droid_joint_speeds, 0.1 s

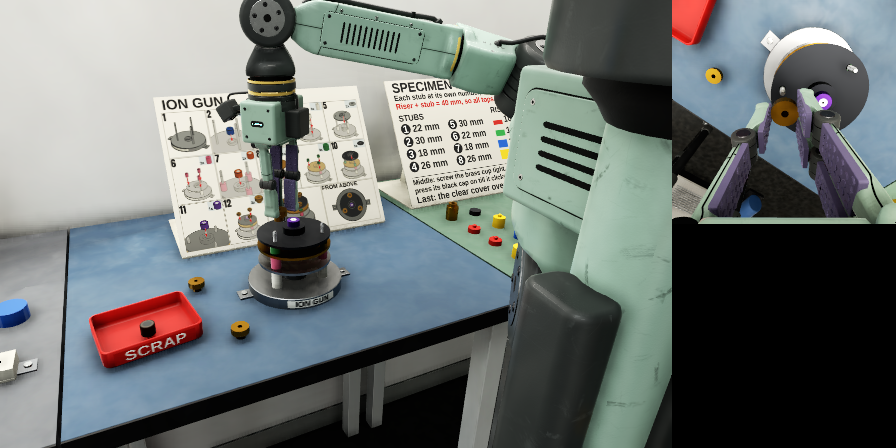R joints 37 107 -73 108 112 -100 -152, 637 153 161, 0 -1 -100, 74 -68 0, 22. Torso joints 596. Base. Camera -15 299 418, 86 -31 -40, -34 -94 1

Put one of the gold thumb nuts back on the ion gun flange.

[0.00, -0.07, -0.03, 0.03, -0.06, 0.05, -0.05, 0.85, 0.001, 0.000, 0.000, 0.00]
